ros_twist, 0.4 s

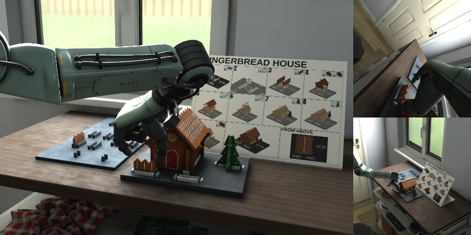R 483 -227 69, 42 1 -91, 2 100 2, 40, tips 20 15 149, 19 97 150, 8 52 89, -13 48 80. Base. Camera -195 -501 351, 93 27 -26, 28 -96 2

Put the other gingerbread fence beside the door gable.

twist: {linear: {x: 0.023, y: 0.050, z: 0.022}, angular: {x: 0.00, y: 0.37, z: -0.51}}
gripper: {position: 0.040}
thumb: {thumb_x: 0.000, thumb_y: 0.000, thumb_z: 0.000}
index: {index_x: 0.000, index_y: 0.000, index_z: 0.000}
middle: {middle_x: 0.000, middle_y: 0.000, middle_z: 0.000}
ring: {ring_x: 0.000, ring_y: 0.000, ring_z: 0.000}
cmd_vel: {linear: {x: 0.000, y: 0.000}, angular: {z: 0.000}}
